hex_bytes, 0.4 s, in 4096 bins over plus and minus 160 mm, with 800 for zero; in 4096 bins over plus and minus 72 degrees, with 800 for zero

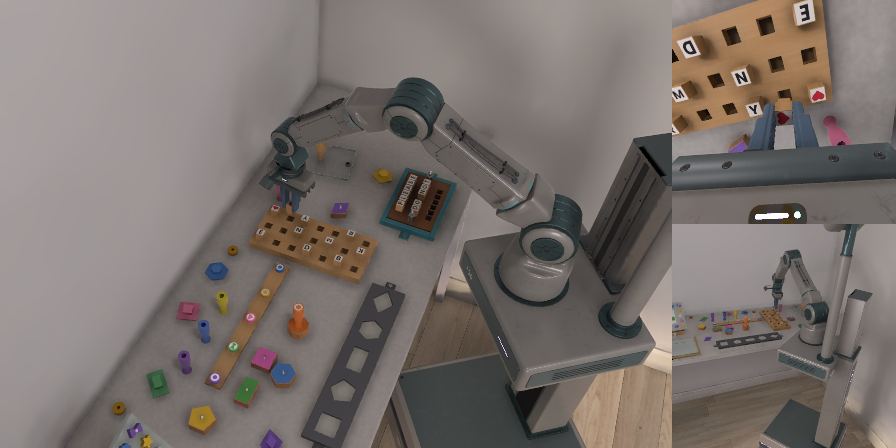R -49 1335 1221, 0 100 0, -86 0 51, 18. Base. Camera 1413, 4 75 66, 100 -5 0

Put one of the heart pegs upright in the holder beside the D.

5FC5456CF7F98029C1FFF800800800
